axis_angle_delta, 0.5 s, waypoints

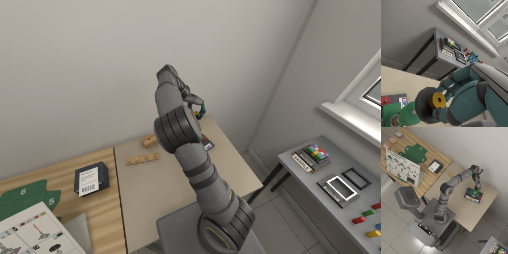R 485 -111 263, 0 -4 -100, -57 -82 3, 18, tips 7 23 104, 20 54 106, 3 53 105. Base. Camera 12 127 749, 62 -27 -74, -40 -92 0

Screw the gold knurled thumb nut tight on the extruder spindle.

position: -0.9 0.3 3.9; rotation: 0.00 0.01 1.00 10.7; gripper: 4.2; thumb: 0.4 -1.3 0.0; index: -0.2 1.4 0.0; middle: 0.0 1.5 0.0
base: 0.0 0.0 0.0
